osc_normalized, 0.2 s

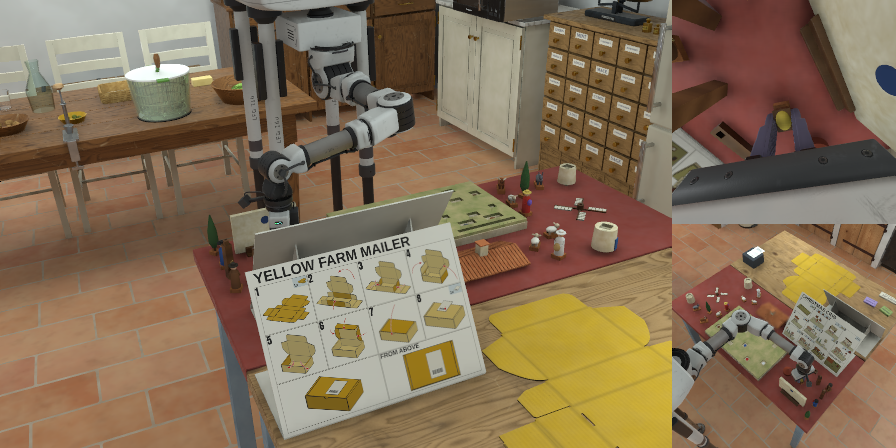R 667 -335 35, 0 0 -100, -93 36 0, 21. Base. Camera 2059 -751 847, -82 33 -46, 40 92 -5

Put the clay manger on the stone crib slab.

[0.000, -0.001, 0.058, 0.000, 0.000, 0.000, 1.00, 0.000, 0.000, 0.000]
